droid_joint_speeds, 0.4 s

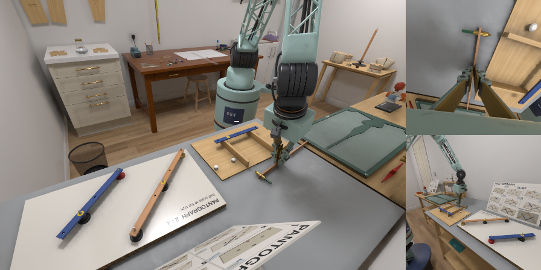R joints -15 37 115 19 39 35, 623 226 32, -21 15 -97, -59 -81 0, 4. Torso joints 37. Base. Camera 1213 64 512, -79 -19 -58, -26 97 3

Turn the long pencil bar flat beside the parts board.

[0.00, -0.13, -0.04, -0.06, 0.17, 0.08, 1.00, 0.000, 0.000, 0.000, 0.000]
